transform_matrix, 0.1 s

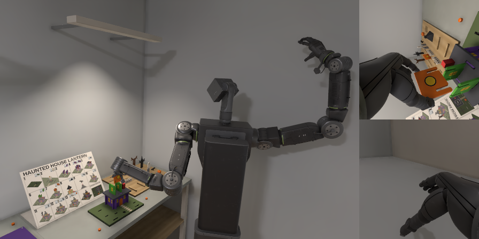R 126 -361 960, 96 28 -6, -8 45 89, 81, tips 13 -10 103, 18 89 104, 3 90 105, -11 90 102, -24 88 86. L 32 578 214, 36 66 -67, -88 47 -1, 41, tips 12 -2 104, 13 -75 105, 5 -37 56, -8 -35 50, -18 -33 45. Base. Camera -1123 108 818, 97 11 -21, 12 -99 6
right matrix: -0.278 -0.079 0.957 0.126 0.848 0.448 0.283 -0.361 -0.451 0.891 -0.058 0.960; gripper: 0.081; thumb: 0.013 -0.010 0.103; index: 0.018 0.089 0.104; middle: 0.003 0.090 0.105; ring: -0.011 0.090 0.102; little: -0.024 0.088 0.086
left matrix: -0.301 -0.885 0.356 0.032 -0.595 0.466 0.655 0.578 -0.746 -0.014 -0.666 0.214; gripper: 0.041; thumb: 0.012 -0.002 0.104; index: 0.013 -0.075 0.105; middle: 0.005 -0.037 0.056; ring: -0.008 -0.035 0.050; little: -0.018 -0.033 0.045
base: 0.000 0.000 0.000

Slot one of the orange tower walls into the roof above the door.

right matrix: -0.279 -0.077 0.957 0.126 0.848 0.448 0.283 -0.361 -0.451 0.891 -0.059 0.960
left matrix: -0.306 -0.874 0.378 0.027 -0.570 0.486 0.663 0.580 -0.763 -0.012 -0.647 0.204; gripper: 0.027; thumb: 0.013 -0.008 0.105; index: 0.013 -0.068 0.106; middle: 0.005 -0.037 0.057
